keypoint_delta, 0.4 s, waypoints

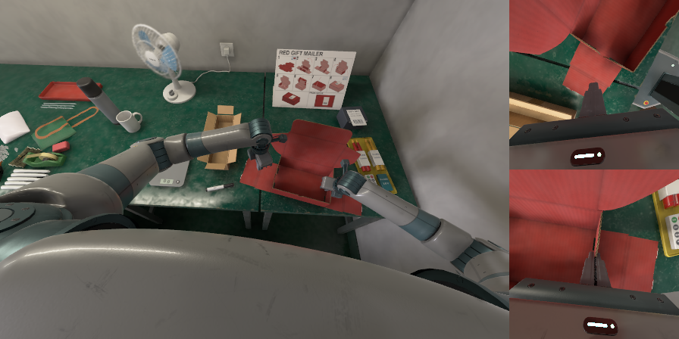R 346 808 330, 9 94 32, 96 0 -28, 2. L 23 717 396, 2 100 6, 37 5 -93, 0. Base. Camera 832, 0 88 47, 100 0 0

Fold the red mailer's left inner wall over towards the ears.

R501511497504500503496500505 L444538538508500497483501488 B500500500
